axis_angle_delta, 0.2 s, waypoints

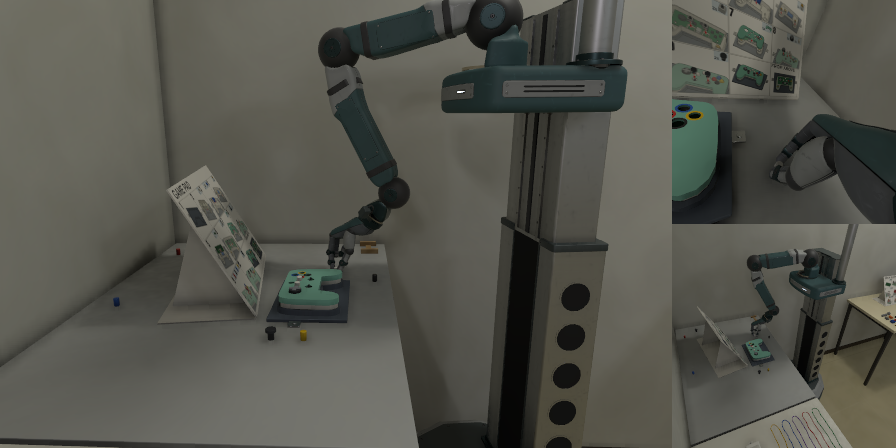R 383 -108 800, 24 22 -95, 68 -73 0, 0, tips 15 37 124, 16 59 125, 6 44 67. Base. Camera 450 1022 1178, -6 -97 -23, -100 6 -1

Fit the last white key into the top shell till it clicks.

position: 0.1 0.1 1.7; rotation: -0.53 0.26 -0.81 0.3; thumb: 0.1 0.9 -0.3; index: 0.1 -0.9 -0.3; middle: 0.0 0.0 -0.2
base: -0.1 0.0 0.0
